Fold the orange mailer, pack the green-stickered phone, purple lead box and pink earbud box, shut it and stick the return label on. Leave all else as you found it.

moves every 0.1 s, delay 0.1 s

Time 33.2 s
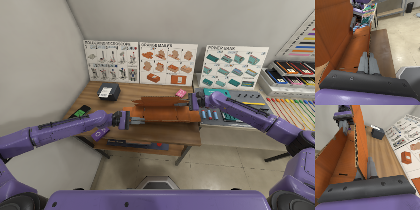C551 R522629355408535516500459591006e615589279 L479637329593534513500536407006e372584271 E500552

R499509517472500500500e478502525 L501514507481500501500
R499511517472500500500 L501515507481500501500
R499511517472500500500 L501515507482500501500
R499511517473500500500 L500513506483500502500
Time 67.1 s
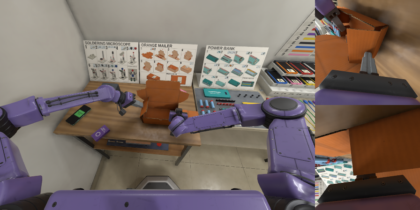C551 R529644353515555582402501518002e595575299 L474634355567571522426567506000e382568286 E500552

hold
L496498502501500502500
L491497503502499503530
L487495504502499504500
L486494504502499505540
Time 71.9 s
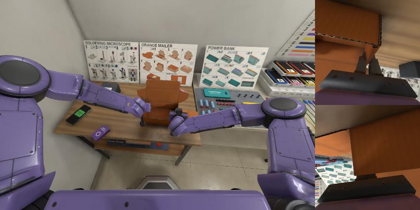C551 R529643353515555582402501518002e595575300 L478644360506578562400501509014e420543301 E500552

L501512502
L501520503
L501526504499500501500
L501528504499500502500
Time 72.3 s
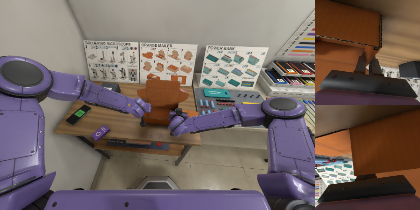C551 R529644353515555582402501518002e595575300 L478645360506578563400500509015e420545302 E500552

L500525503500500505500
L500521503501500506500
L499516502501500507500
L499512501502499508510
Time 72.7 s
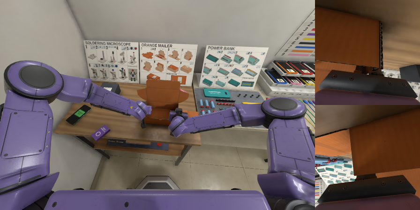C551 R529643353515555582402501518002e595575300 L478651361504578563401496510015e423547304 E500552

L499512501501499508503
L500511501502499507500
hold
L501509501
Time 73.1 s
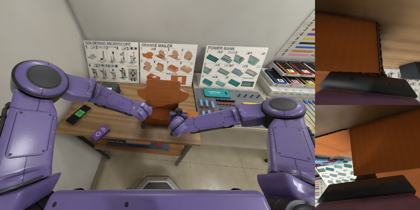C551 R529643353515555582402501518002e595575300 L477651361499578563401490511024e426547304 E500552

L502507501501498500500
L502504501501498497500
L503500501501498494500
L503496501501498492500
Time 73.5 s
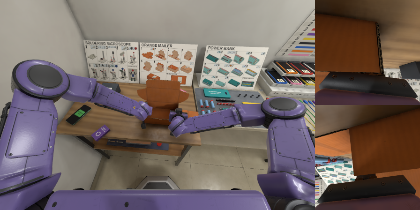C551 R529643353515555582402501518002e595575300 L477651361500579562401491511018e425547304 E500552

L503494501501498492500
L502493501500499494500
L501494501500499496500
hold
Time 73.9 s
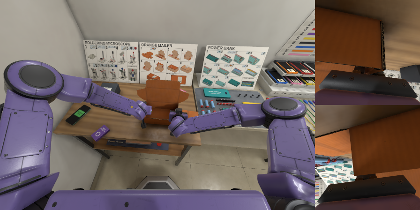C551 R529643353515555582402501518002e595575299 L478650360505579562400499510018e422546302 E500552

L501499501500500499500
L501500501500500500482
hold
L501500500
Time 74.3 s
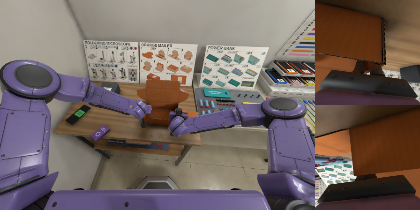C551 R529643353515555582402501518002e595575299 L478649361506579562400500509013e421546302 E500552

hold
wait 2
R498502502501505500500
R496502503501511499500
R495502504501514499500
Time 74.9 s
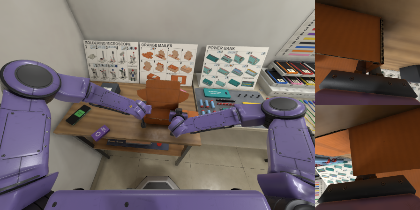C551 R529643353517555582402501520002e593576300 L478649361505579562400499509013e421546303 E500552

R495501504500512499510
R495496500497507500508 L501500500500501499500
R496490494493501502500
R498481487488495504500
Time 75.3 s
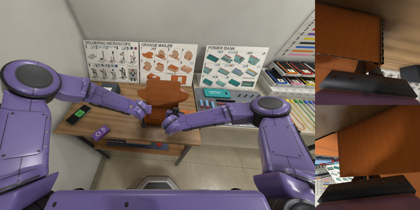C551 R528643353527555579405502532011e588578302 L478649360506579562400500509013e421546302 E500552

R502476483484491507500
R511479482482488510500
R520484483483486513500e559489459
R527488484484485515500e564497448 L500498500
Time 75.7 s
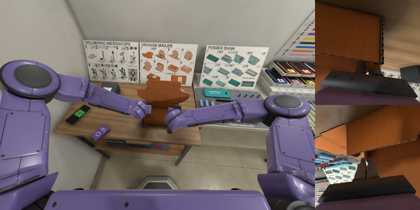C551 R529637348516570570403499523009e601571295 L478649360506579562400500510013e421546302 E500552

R530489485484485516500 L500495500
R533489486483488517500 L500490500
R534487488481491516503 L500484500
R536487489480493516503 L500473500
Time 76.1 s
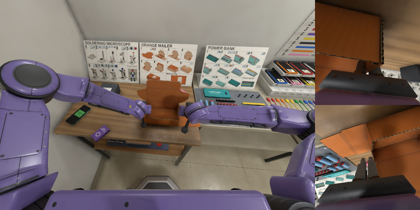C551 R538634344494582557402486510011e618571277 L478648360506578562400500510013e420545301 E500552

R537486490479494516496 L500463500e493477486
R538487490479494517500 L500453500e491472481
R538487491479494517493 L500450499e491472479
R540493494479493516500 L500456499e492475481
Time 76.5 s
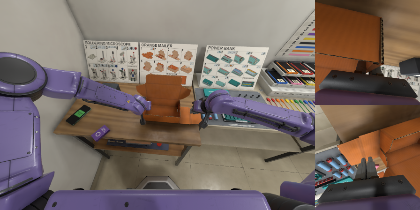C551 R549630340476590537405472508000e626571263 L478636360506578562400500510013e418537296 E500552

R543499497479492515500 L500465499e494481485
R543505501480491514500 L500479500
R540508503482492513500 L500489501
R529507503488494510500
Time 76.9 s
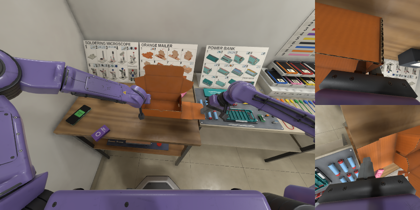C551 R563629339460590514409458508000e627572260 L478626360506578562400500510013e417532293 E500552

hold
hold
hold
L500500499
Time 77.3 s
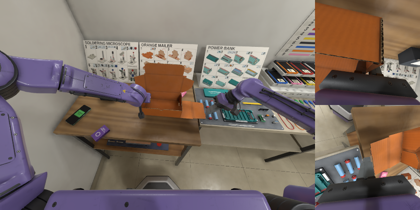C551 R568631340453588505412453508000e627573260 L478625360506579562400500510013e416532292 E500552

hold
R500503501
R500514505501501504500
R498524509504502509500
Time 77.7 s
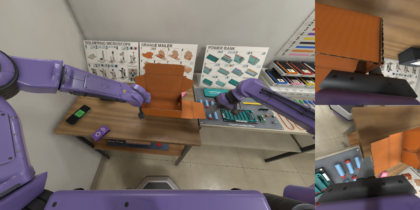C551 R568632340453588505412452508000e627573261 L478625360506579562400500510013e417532292 E500552

R489524512506503515500
R480515513509505518500
R473498512510506517500
R469484511510507514500
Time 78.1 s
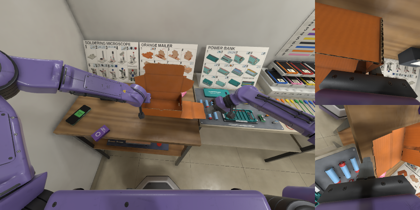C551 R564638343441580512420440508000e627575261 L478625360506579562400500510013e417532292 E500552

R464482510509507511500
R458486509508507508500 L501501499
R459492508507506506500 L504510499
R466494507506505504500e497503507 L504521500e499506505
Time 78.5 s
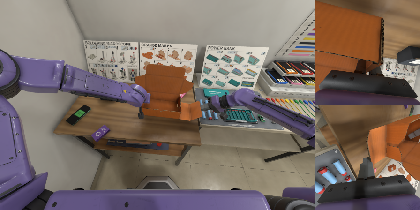C551 R554633347434571524428431507000e627575260 L477626360504578562400497509013e418532293 E500552

R471496506505504502500 L505534499e503520515
R475501505504503501500 L503541499e503526518
R473503504503503498500 L502544499e502530519
R469504504503503496500 L501545499
